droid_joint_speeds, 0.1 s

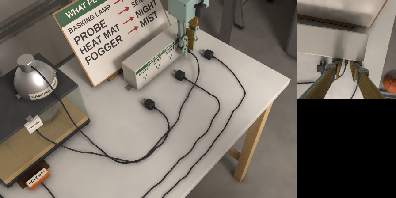R joints 18 55 86 0 40 -18, 878 -267 57, -1 1 -100, 1 -100 -1, 29. Torso joints 163. Camera 299 456 943, 46 -41 -79, -71 -70 -6

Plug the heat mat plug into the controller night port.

[0.00, -0.23, 0.18, 0.00, 0.03, 0.00, 0.84, 0.000]
